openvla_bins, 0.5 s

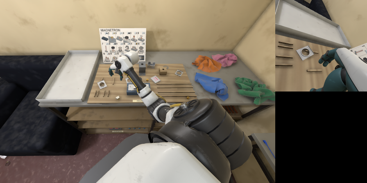R -152 -108 752, -9 57 81, -85 -47 23, 65, tips 15 7 124, 23 87 125, 7 86 125, -10 40 66, -21 39 59. Base. Head -41 53. Camera 677, 0 -60 -80

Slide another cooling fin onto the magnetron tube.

49 142 169 137 163 188 172 128 128 128 128 128 128 128 128 128 128 128 128 128 128 128 128 128 128 128 128
